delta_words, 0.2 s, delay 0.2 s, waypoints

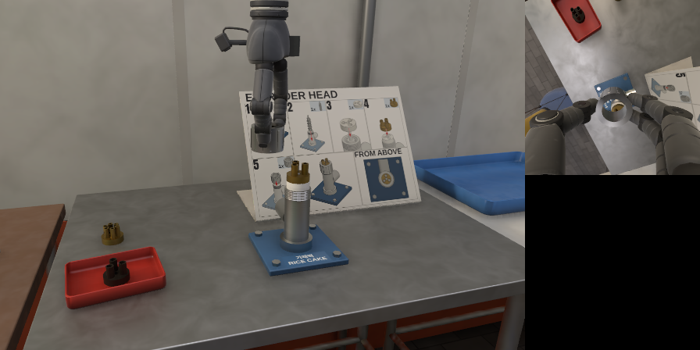R 9 161 703, -1 100 0, 16 0 99, 45, tips 0 -33 176, 15 34 178, -15 34 178. Camera 401, 0 33 95, 100 -1 0

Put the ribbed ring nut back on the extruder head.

R right 45 down 2 away 13 ccw 7 close 14t500530489i500478493m500475492
